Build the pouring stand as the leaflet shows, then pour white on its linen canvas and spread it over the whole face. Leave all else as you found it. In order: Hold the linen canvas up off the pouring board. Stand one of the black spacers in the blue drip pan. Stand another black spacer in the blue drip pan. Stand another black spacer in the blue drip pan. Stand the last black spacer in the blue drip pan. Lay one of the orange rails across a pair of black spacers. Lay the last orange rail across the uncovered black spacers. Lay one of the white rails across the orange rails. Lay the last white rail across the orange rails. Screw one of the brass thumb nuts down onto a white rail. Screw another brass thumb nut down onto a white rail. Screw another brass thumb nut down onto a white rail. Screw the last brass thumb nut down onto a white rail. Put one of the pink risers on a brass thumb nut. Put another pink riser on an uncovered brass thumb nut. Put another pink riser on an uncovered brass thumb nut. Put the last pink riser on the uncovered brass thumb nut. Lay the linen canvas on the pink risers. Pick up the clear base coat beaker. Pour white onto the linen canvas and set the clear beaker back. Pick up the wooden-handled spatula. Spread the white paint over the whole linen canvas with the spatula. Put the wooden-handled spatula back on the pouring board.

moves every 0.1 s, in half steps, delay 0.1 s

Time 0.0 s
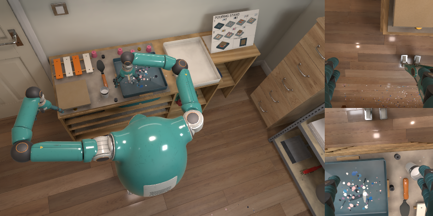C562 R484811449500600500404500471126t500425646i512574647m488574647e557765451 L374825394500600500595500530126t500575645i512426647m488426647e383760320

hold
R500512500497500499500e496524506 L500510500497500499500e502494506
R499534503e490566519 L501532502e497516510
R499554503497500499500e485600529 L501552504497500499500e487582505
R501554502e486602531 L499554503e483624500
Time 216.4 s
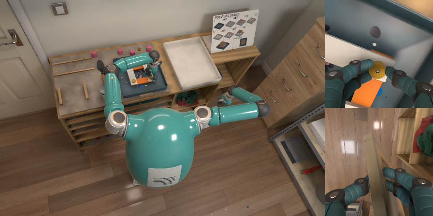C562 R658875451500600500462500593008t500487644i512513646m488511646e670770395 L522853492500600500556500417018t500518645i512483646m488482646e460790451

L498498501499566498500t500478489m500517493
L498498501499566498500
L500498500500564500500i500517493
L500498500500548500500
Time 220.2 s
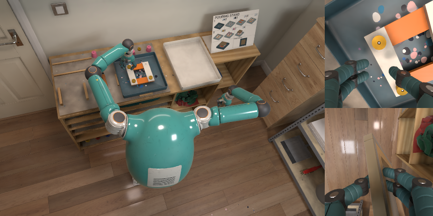C562 R658875451500600500462500593008t500487644i512513646m488511646e670770395 L478844503500600500600500492032t500525646i512476646m488476647e436785442

L408500522500394500500
L408500522500392500500
L408500522501394502500e486492490
L409500524501396502500
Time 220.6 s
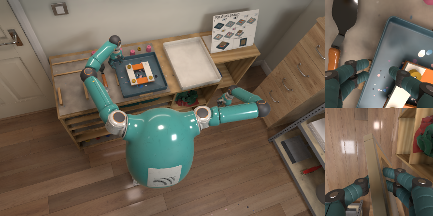C562 R658875451500600500462500593008t500487644i512513646m488511646e670770395 L458844508500600499576500565032t500525646i512476646m488476647e431785439

L409498524501394502500
L420500520501406502500
L437500515501426502500
L463500510500456500500
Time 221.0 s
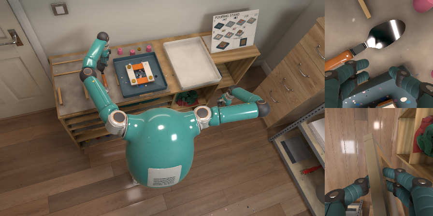C562 R658875451500600500462500593008t500487644i512513646m488511646e670769395 L440844512500600499514500599032t500525646i512476646m488476647e430785438

L484500504500482500500
hold
hold
hold
B502498499
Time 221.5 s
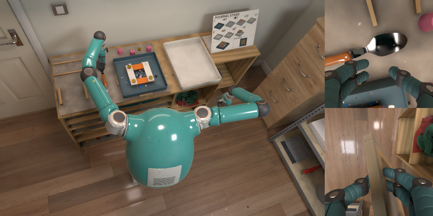C562 R658875451500600500462500593008t500487644i512513646m488511646e670769395 L436844513500600499500501600032t500525646i512476646m488476647e430785439

B506493496
B512486493
B518480489
B523475487
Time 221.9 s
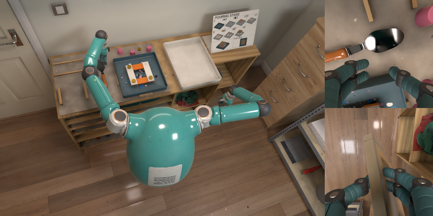C562 R661874453500600500463500593008t500487644i512513646m488511646e673769396 L440844516501600500501500600032t500525646i512476646m488476647e434785443

B526470484
B528467483
B530465481
B531464481
